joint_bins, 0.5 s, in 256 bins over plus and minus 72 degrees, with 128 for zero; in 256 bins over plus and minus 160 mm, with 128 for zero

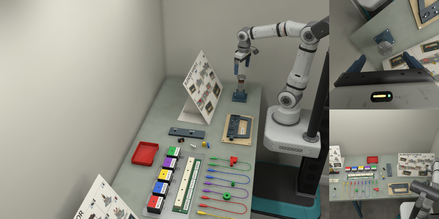R joints 20 -12 122 0 70 5, 354 -109 209, 0 0 -100, 43 90 0, 110. Torso joints 415. Base. Camera 202 1760 1269, 27 -76 -59, -95 -30 -5

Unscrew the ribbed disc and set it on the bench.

127 129 136 128 119 129 174 128 128 128 128
